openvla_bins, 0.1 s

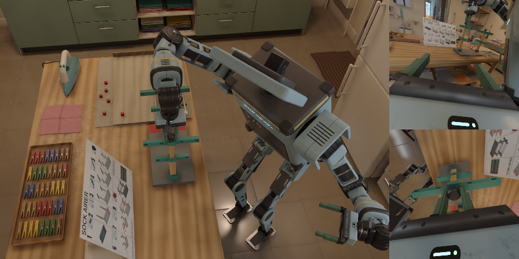R -92 24 1406, -2 66 75, -98 13 -13, 29. L 459 326 1313, -95 -25 20, 32 -71 63, 110. Base. Camera 1384, 2 -65 -76

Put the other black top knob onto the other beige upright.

128 128 128 127 156 159 1 128 128 128 128 128 128 255 128 128 128
